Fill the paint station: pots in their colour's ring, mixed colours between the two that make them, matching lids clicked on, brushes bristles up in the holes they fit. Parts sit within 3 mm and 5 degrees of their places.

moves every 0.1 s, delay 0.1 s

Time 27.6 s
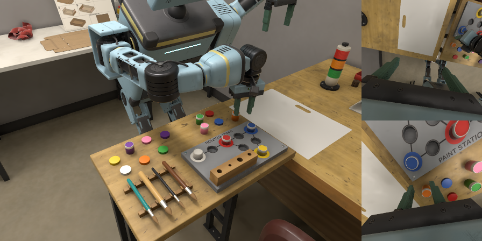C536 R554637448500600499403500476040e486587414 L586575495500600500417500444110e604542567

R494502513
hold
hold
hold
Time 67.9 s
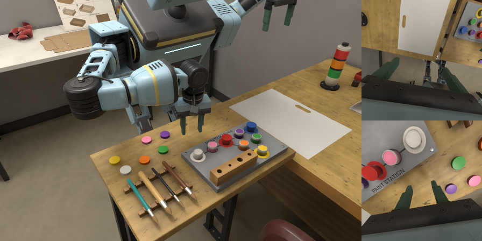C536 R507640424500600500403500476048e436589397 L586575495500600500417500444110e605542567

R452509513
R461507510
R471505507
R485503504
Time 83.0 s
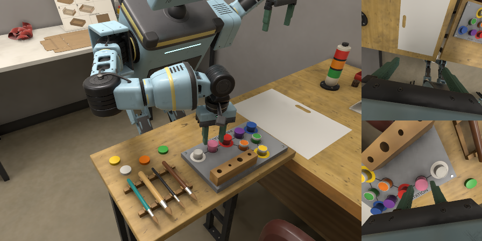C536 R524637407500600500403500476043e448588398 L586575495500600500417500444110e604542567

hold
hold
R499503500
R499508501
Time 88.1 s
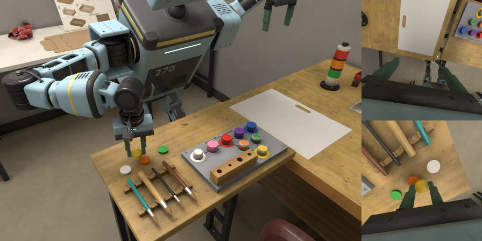C536 R466641399499600501403499476034e391591409 L586575495500600501417500444110e604542567

R556492503
R556492503
R556492503e555495487
R555492502e555491492
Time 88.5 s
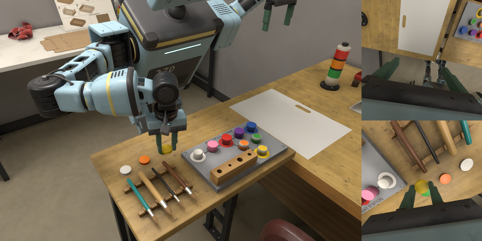C536 R490638400499600500403500476034e414590399 L586575495500600500417500444110e604542566

R555492502
R556492503
R555493503
R555492503
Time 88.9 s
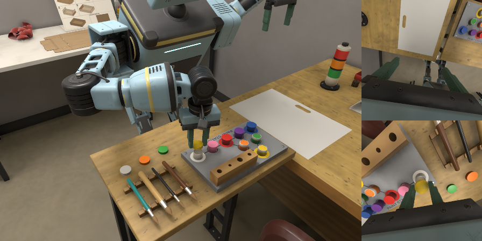C536 R514634401499600500403499476034e438587397 L586575495500600500417500444110e605541567

R556492503
R556492502
R555493502
R555498502
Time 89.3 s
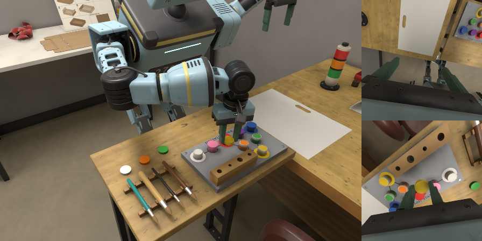C536 R538630402499600501403499476034e462585402 L586575495500600501417500444110e605541567

R553503502
R543506502
R531506501
R516504499
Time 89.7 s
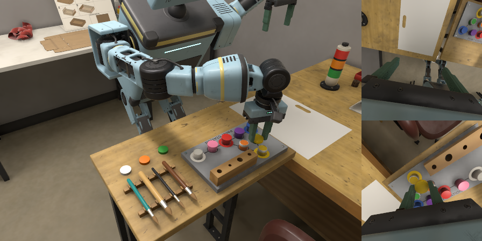C536 R558630403500600501403500476034e485584414 L586575495500600500417500444110e605541567

R505502499
hold
hold
R499509500
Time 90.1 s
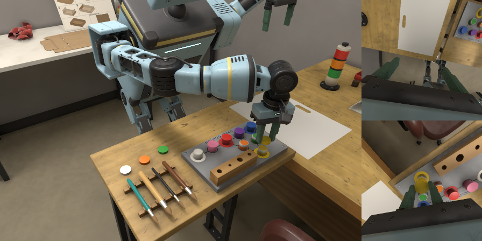C536 R564631403500600500403500476034e489584417 L586575495500600500417500444110e605541567

R499517500
R499517500
R500511500
R500508500
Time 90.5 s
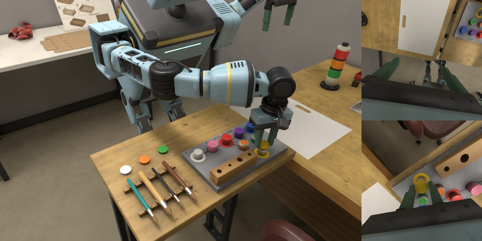C536 R564637403500600500403500476034e488587417 L586575495500600500417500444110e605541567

R500506500
R500504499
hold
R500501500
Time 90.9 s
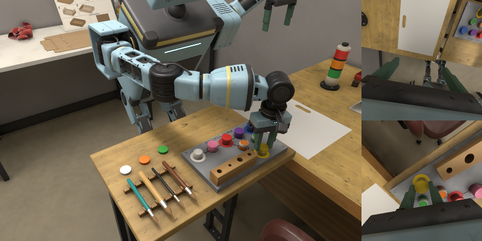C536 R564639403500600500403500476034e488589417 L586575495500600500417500444110e605541567

hold
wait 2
R500500500500500500510
R500500500500500500509
hold
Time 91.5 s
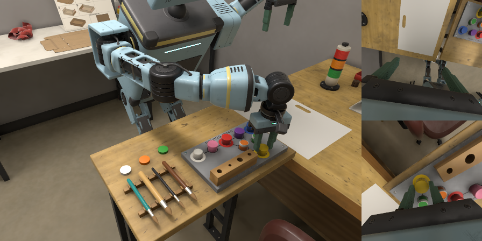C536 R564640403500600500403500476036e488589417 L586575495500600500417500444110e605541567

hold
R500497500
R500491500
R500490500
R500494500
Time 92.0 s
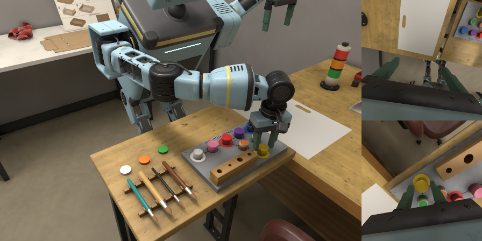C536 R564638402500600500403500476043e488588417 L586575495500600500417500444110e605541567

hold
hold
R500500500500500500472
hold
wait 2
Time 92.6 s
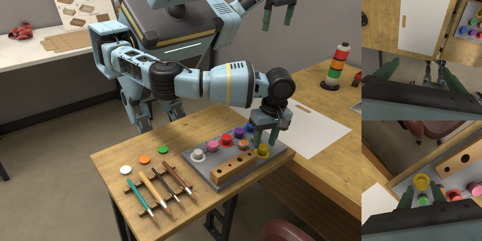C536 R564637403500600500403500476043e488587417 L586575495500600500417500444110e605541567

hold
hold
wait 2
R500501500
R500505500
